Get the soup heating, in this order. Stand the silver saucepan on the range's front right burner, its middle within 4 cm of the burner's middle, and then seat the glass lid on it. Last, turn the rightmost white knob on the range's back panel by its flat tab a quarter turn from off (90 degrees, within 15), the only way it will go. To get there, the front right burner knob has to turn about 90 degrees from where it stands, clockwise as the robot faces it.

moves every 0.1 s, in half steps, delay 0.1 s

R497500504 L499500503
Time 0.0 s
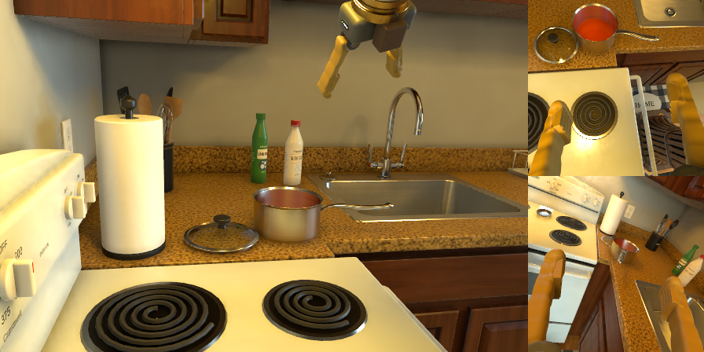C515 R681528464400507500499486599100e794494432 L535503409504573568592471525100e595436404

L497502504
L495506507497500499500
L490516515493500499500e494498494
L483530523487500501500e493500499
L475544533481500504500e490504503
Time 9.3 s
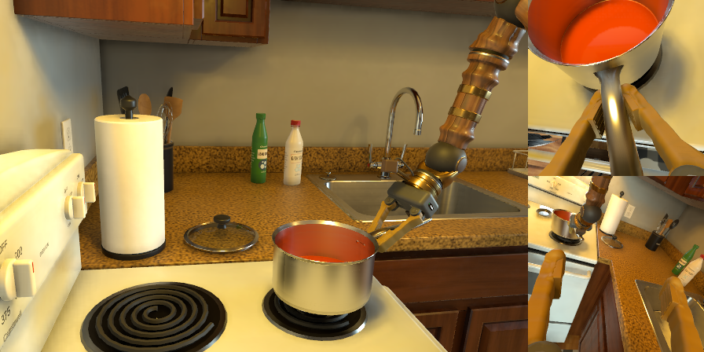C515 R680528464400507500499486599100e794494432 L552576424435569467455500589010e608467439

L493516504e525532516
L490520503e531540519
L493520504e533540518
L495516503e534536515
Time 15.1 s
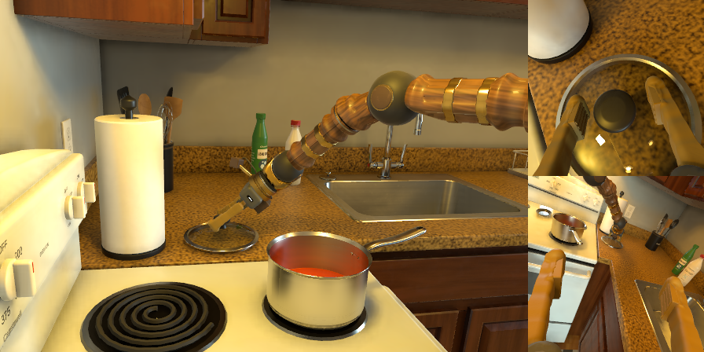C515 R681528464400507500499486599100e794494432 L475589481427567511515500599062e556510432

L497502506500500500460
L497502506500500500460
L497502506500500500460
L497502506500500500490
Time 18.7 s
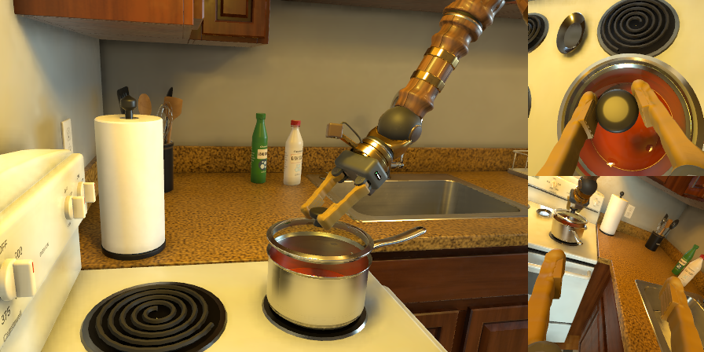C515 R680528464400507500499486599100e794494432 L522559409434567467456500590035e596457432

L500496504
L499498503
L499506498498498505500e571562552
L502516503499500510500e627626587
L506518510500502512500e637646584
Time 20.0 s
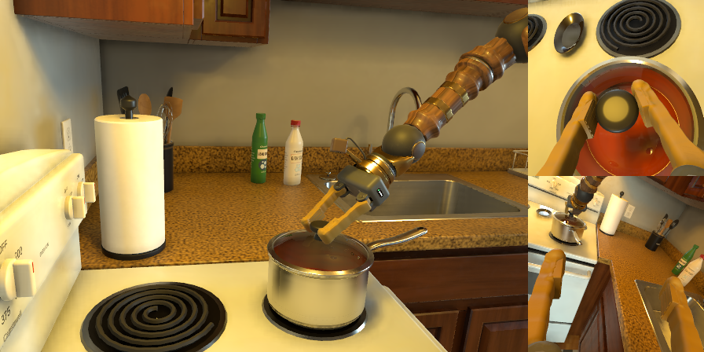C515 R681528464400507500499486599100e794494432 L522564409430563467457499590035e615481446

L503502510503498501527
hold
hold
hold
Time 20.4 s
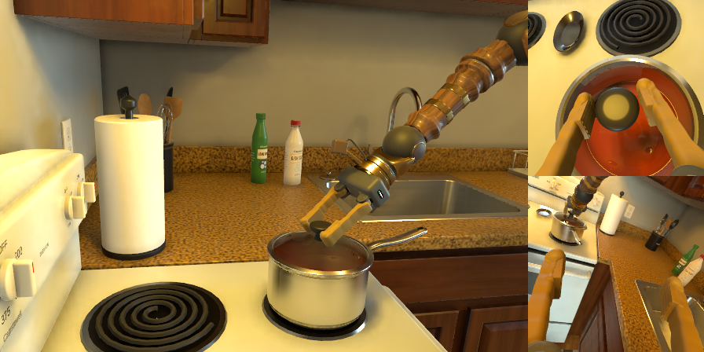C515 R681528464400507500499486599100e794495432 L523565409430564468456497590061e616483446

L499494510
L497476511
L492454509e484436477
L473434513
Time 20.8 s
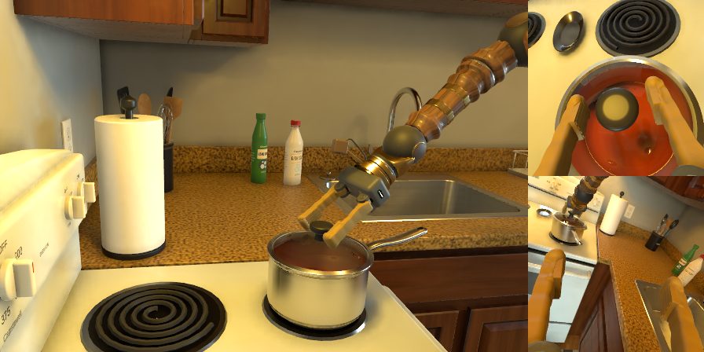C515 R681528464400507500499486599100e794494432 L522563409430563468456497590062e614477444

L447424516498500501500
L417434524496504509500
L392452529493508516496e466520510
L379470534491512526500e505618562
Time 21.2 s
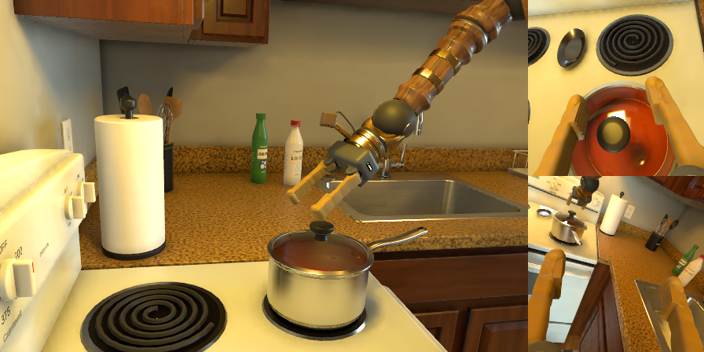C515 R681528463400507500499486599100e794494432 L513551411428561468457497590062e602464438

L373482540488514532492e523690581
L372494547488518536500e522732580
L374500550487520537494e504742555
L373502551488522539500e487742526
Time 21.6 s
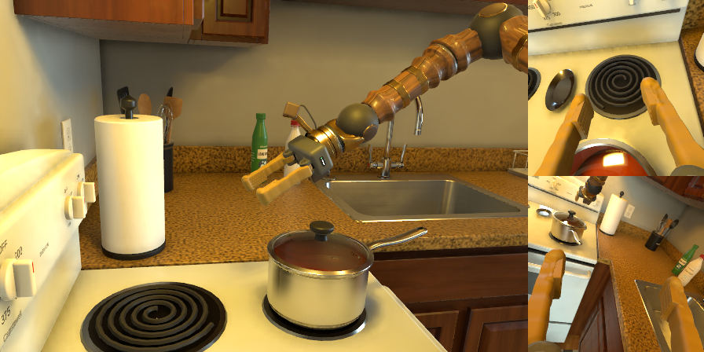C515 R681528464400507500499486599100e794494432 L491549415416546470464496593050e601493449

L373508544486522540495e464728497
L375514539486522540500
L376518536488520539500
L376520533487520537500
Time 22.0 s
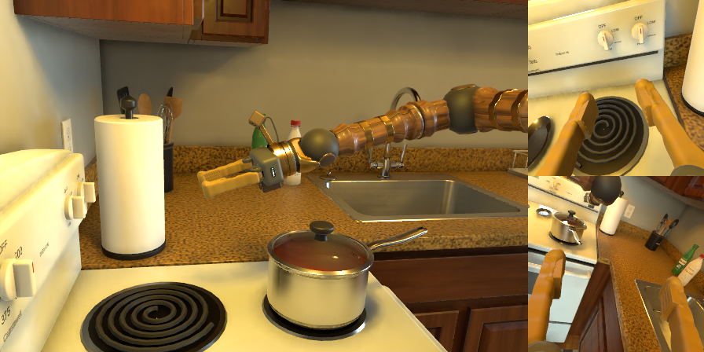C515 R681528464400507500499486599100e794494432 L469550422405523477476497597042e591526447

L376524529487518535500
L383528520490516526500
L392528513495512519497
L415524504497508511500
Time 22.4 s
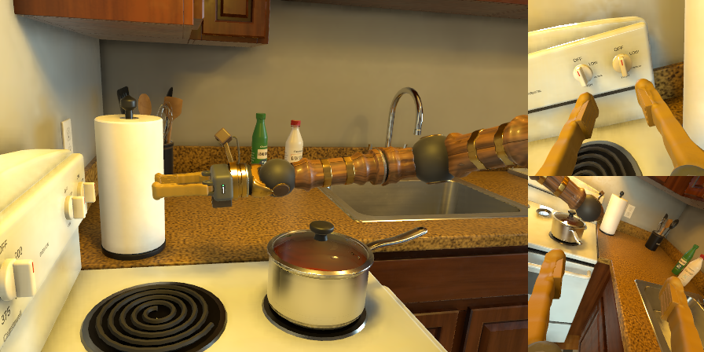C515 R681528464400507500499486599100e794494432 L448553426401503485485500599042e574541435

L436520501
L464514502
hold
hold
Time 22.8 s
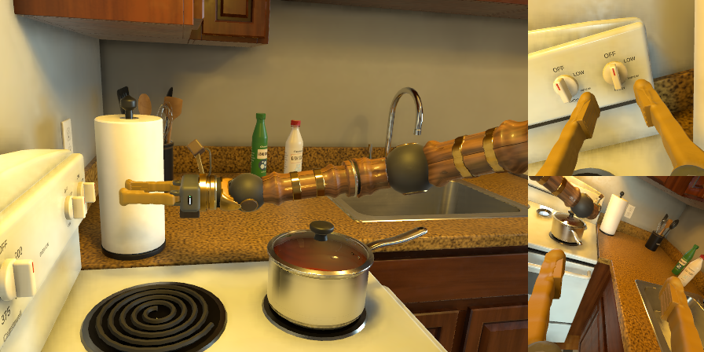C515 R681528464400507500499486599100e794494432 L438556425401500487487500599039e565541430

hold
hold
hold
hold
hold
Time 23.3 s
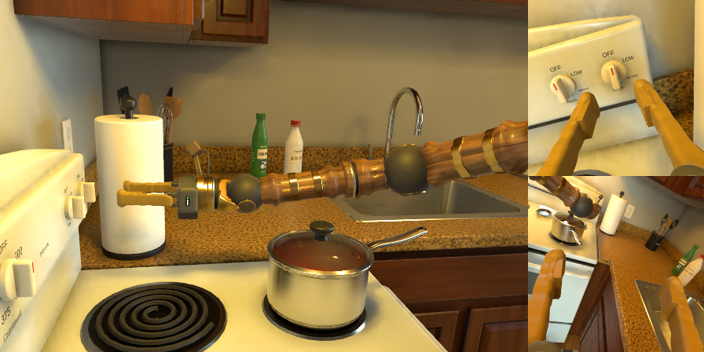C515 R681528464400507500499486599100e794494432 L438556425401500488488500599039e565541430

hold
L497502502
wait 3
L479500503500500500497
L459498500500500500493
L437498499
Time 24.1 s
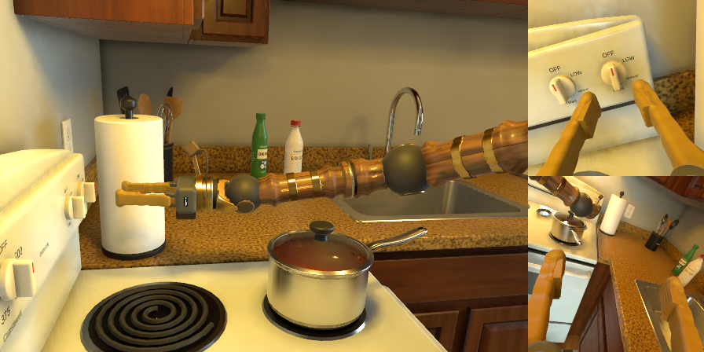C515 R681528464400507500499486599100e794494432 L435556425401500488488500599032e562540428

L427498497
L434498496
L448498497
L466500501
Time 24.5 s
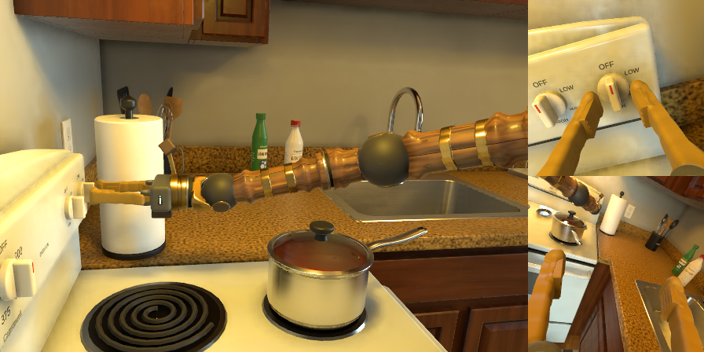C515 R681528464400507500499486599100e794494432 L424555424401500487487500599032e549534419

L481502504499502498497
L491502505499502498497
L495502507500500500497
L495502507500500500500
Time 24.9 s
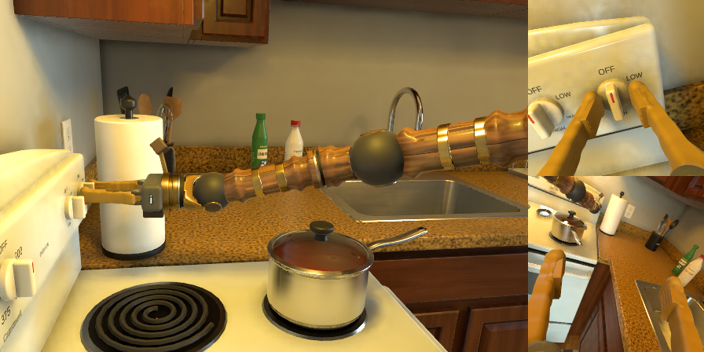C515 R681528464400507500499486599100e794494432 L423555423401500488488500599029e547533416

L494502506500500500471
hold
hold
L493504508
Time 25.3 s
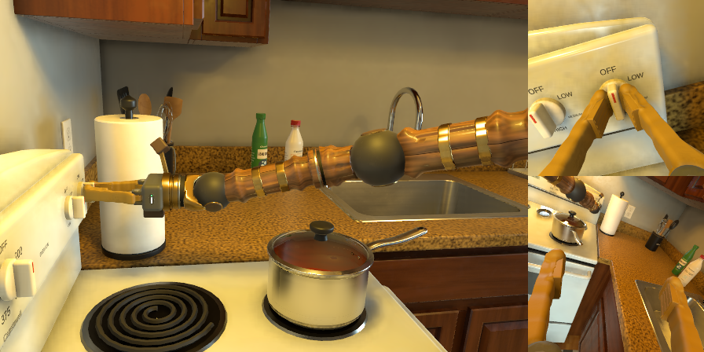C515 R681528464400507500499486599100e794494432 L423555423401500488488500599009e547533416

L493504508497500499500
L493504508487500498500
L493504508470500496500
L493504508443502493500
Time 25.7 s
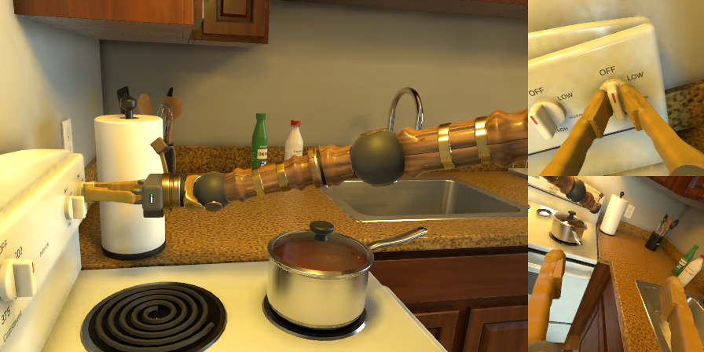C515 R681528464400507500499486599100e794494432 L423555423401500487487507599009e547533416

L493504508417502492500
L493504508399502488500
L493504508390500488500
L492504507385502487500e500498500
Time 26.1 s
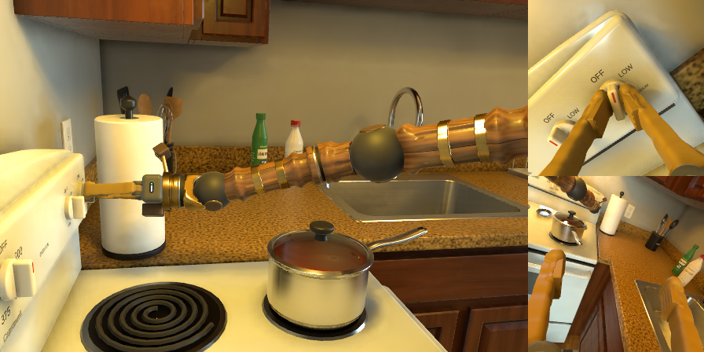C515 R681528464400507500499486599100e794494432 L423555423401501487490558581009e546531417

L492504507385502487500
L492502507387502488500
L492502507395502488500
L494502506414502491500
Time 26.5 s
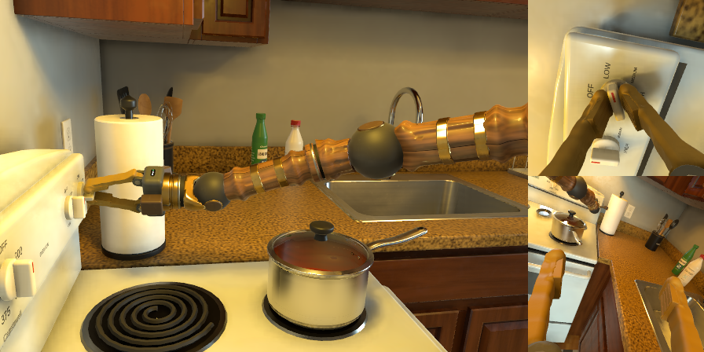C515 R681528464400507500499486599100e794494432 L423555424401500488497596527009e546530416

L494502506439500493500
L494500506466500496500
hold
hold
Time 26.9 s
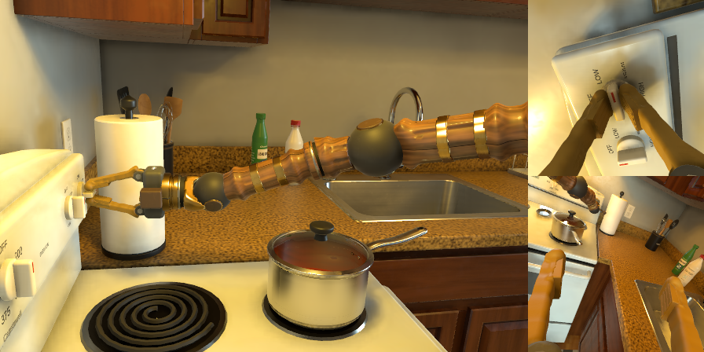C515 R681528464400507500499486599100e794494432 L423555424401501488501600500009e545529417

hold
L494500506501500502526
hold
hold
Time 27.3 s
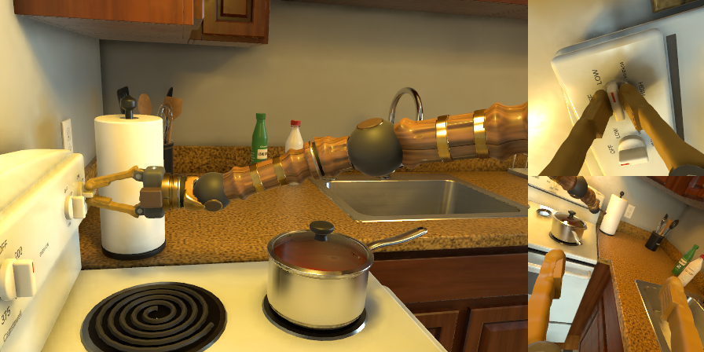C515 R681528464400507500499486599100e794494432 L423555424401500488500600500021e545529416

hold
L497504504
L516502507
L538496511499500498505e562514566
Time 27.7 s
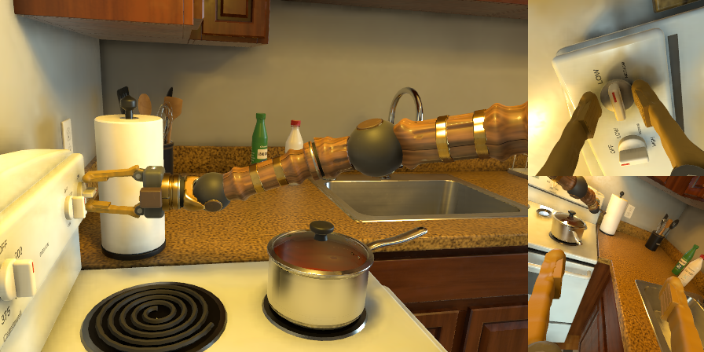C515 R680528464400507500499486599100e794494432 L424556423401500488500600500035e546529418

L567480513500500496500e600524593
L587464508501500490513
L591450499504498479500
L590444493507496468507
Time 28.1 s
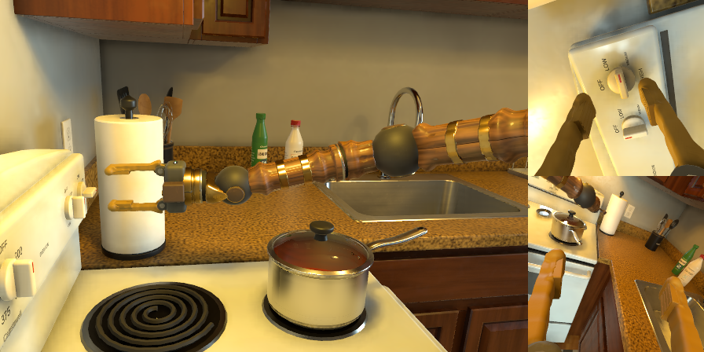C515 R681528464400507500499486599100e794494432 L437551424401507489507600500049e565536432

L584442494510496465500
L575448499510498465504
L560456501506500474500
L543466499504500482500e524486518
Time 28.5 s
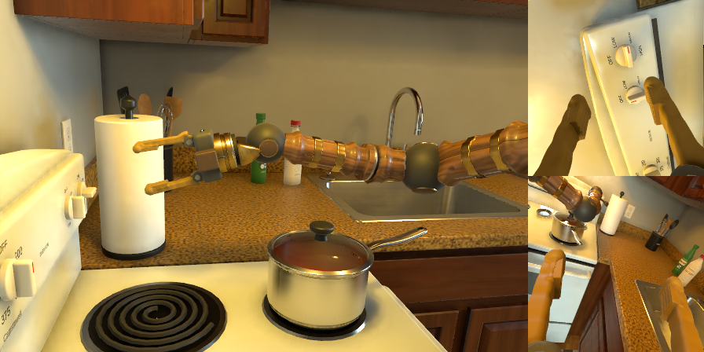C515 R681528464400507500499486599100e794494432 L450542422404527489526596506060e576540437

L523480501
L510492501
hold
hold
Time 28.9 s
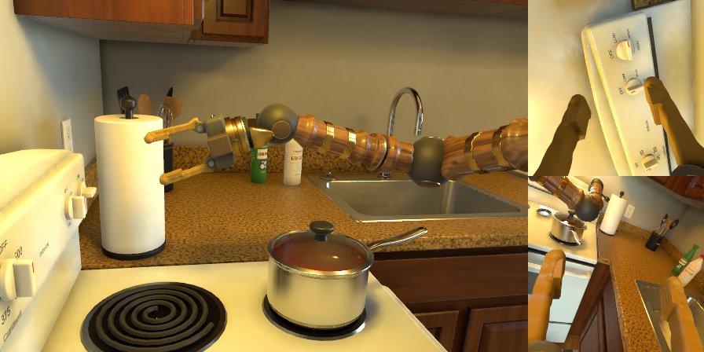C515 R681528464400507500499486599100e794494432 L454539422405530489530595506060e578539438

hold
hold
hold
hold
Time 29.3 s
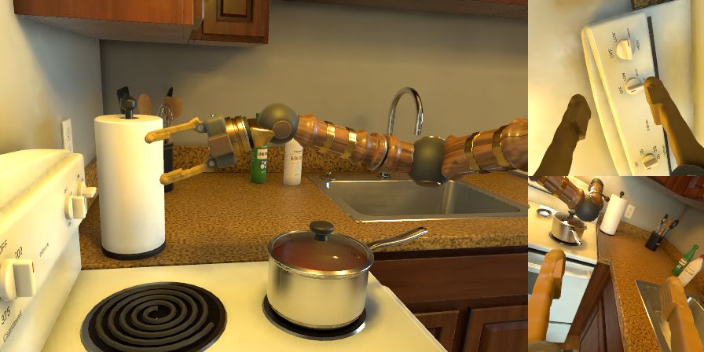C515 R681528464400507500499486599100e794494432 L454539422405530489530595506060e578539438

hold
hold
hold
hold
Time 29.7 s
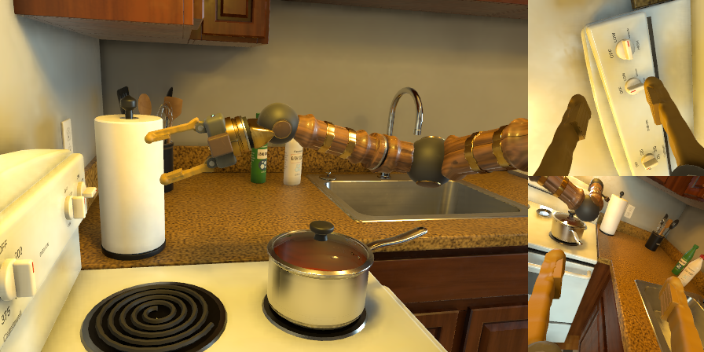C515 R681528464400507500499486599100e794494432 L454539422405530489530595506060e578539438

done
